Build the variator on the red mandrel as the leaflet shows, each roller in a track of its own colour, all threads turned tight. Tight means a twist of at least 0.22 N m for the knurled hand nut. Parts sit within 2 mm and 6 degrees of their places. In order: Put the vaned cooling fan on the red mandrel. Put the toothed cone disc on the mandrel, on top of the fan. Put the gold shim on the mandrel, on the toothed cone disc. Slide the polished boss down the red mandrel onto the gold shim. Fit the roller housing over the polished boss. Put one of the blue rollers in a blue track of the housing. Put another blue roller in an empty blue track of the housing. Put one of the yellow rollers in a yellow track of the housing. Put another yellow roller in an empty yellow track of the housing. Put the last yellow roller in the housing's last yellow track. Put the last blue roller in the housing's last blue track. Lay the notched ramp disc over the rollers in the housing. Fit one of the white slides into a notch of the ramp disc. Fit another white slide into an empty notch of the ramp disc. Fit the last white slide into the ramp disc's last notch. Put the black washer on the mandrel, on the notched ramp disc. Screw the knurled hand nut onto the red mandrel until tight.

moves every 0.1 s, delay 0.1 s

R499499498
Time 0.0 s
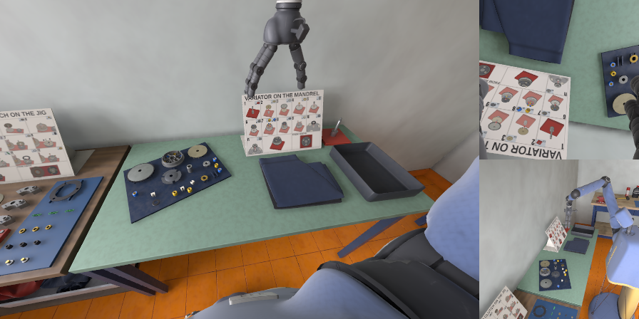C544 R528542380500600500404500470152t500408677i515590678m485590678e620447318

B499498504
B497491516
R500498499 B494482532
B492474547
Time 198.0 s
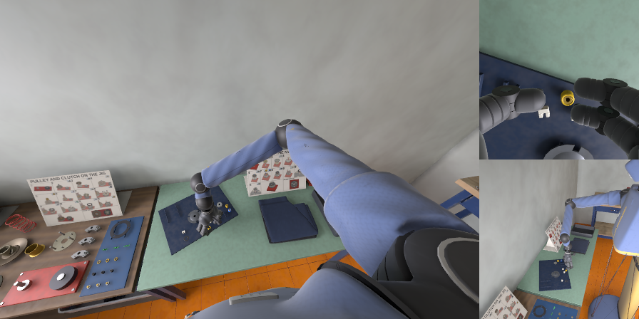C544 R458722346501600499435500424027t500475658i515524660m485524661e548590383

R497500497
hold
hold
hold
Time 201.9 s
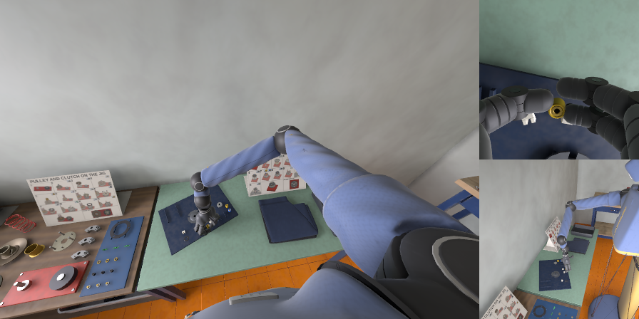C544 R454726345497599487425489435006t500483658i515507659m485515660e549596381

R488491496492538519500i500499500e574526484
R487494496489539521500m500495498e577533476
R487497496485540521500t500505498m500494498e576538468
R487498496482539521500i500499500e572541461
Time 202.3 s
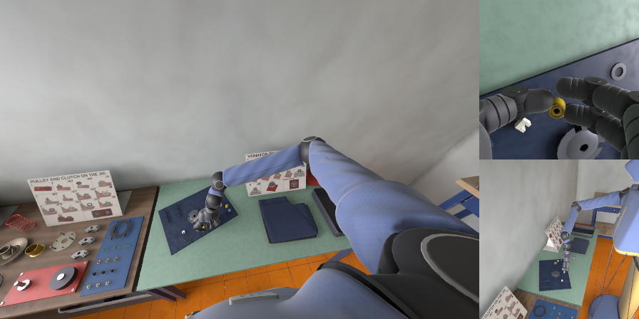C544 R447723344465592485409462485005t500483658i515506658m485515660e575605376

R487499496479537521500e565542457
R487500495476534522500e557542454
R487501496472532522500e548542452
R486502496470530522500e537542451
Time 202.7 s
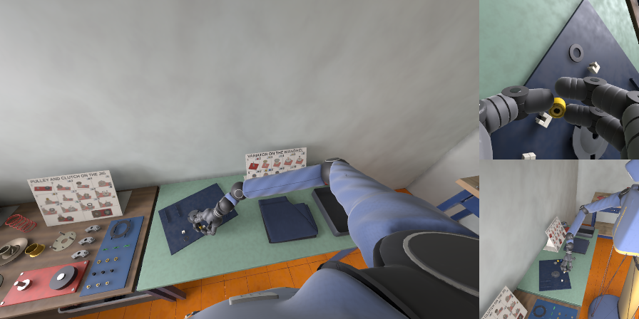C544 R441722342434573484429445544005t500483659i515505658m485515660e599621360

R486504496469526521500e526542452
R488508496470522520500e517541455
R490509497474517517500
R492510497480512513500
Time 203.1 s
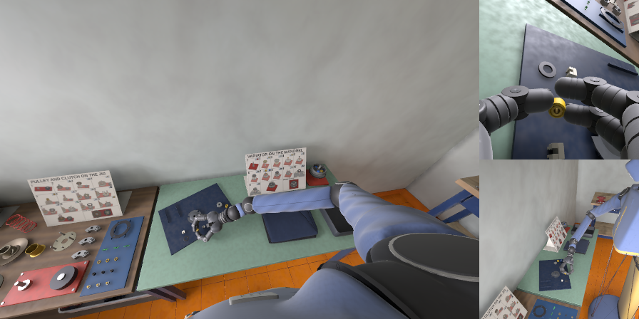C544 R435724342412546484464460584005t500483659i515505658m485515660e609638343

R495510498487507508500
R497511498494504504500
R499508498t500504498
R500506498i500501500
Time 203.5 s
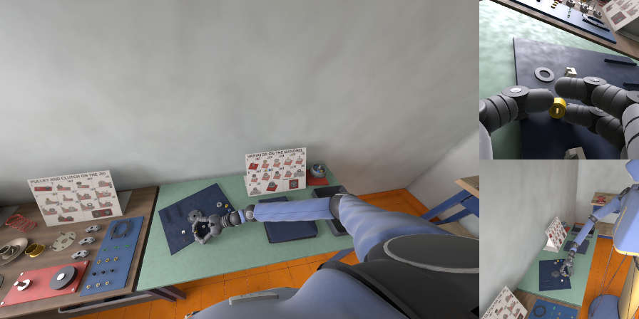C544 R433727341407534485475472593004t500484658i515505658m485516660e609647334

hold
Ri500500499m500493497
Ri500499500
Rt500502499m500496499
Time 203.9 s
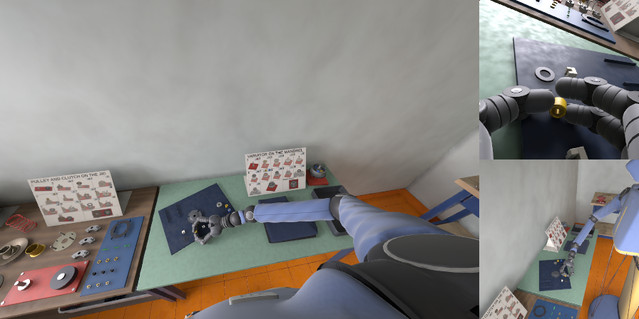C543 R433727342407534486475471592004t500484658i515505658m485516660e609647334

Rt500500501i500500501m500500501
Rt500498500i500502500m500501500
Rt500497500i500504500m500503500
Rt500496500i500505500m500504500
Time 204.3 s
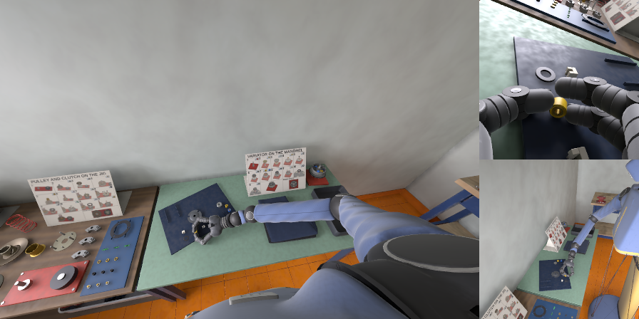C543 R433727342407534486475471592006t500483658i515506659m485517660e609647334

Rt500491501i500513501m500508501
R500504500t500490502i500514501m500510501
Rt500490502m500511502
Rt500491502m500504501
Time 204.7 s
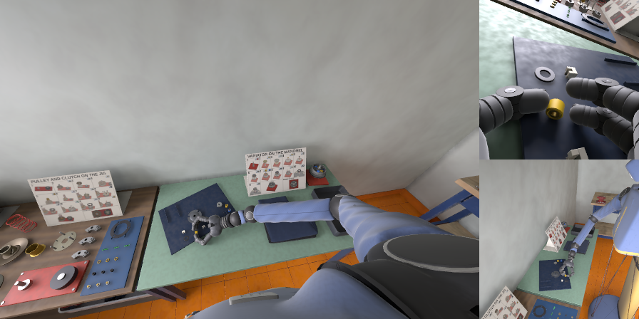C543 R433727342407534486475472593021t500478658i515518659m485524660e609647334

Rt500491502i500503501m500497500
R501499497502499498500
R501490497504498493500
R500485498510496488500t500494502
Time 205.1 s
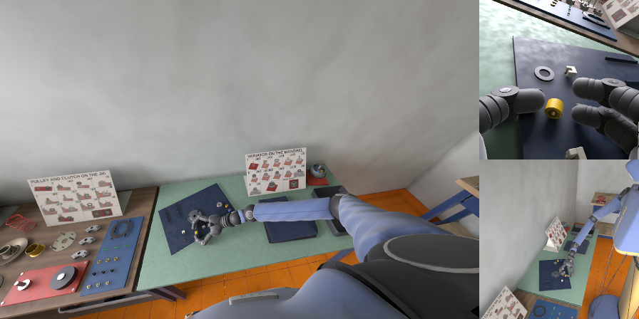C544 R433727341408537485474472592029t500472659i515522660m485524660e609647334

R499486499518491484500t500502500e492472533
R499491498524486480500t500506499e482472537
R499493499527482476500t500507499e470471541
R499494498527478474500
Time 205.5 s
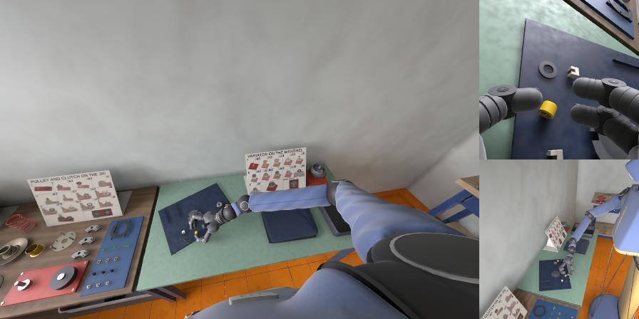C544 R433723341422561487454458578028t500473659i515522660m485523660e606638345

R499494498525476473500
R499494498523474473500
R499495499519473473500e419461546
R498495499516473473500e409459541
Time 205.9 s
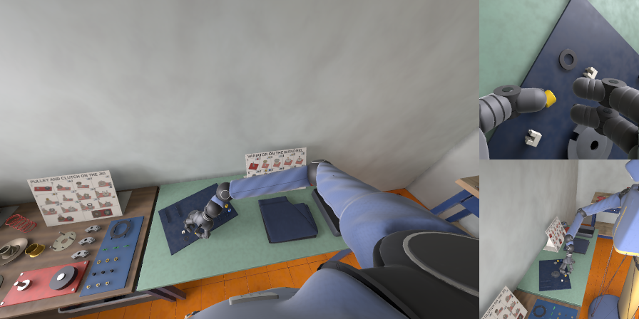C544 R435723340452587492418459540024t500476659i515523660m485523660e585626362

R498495499513474473500
R498495499511474474500
R498495499508477477500e414466513
R499496499505483482500e429464510
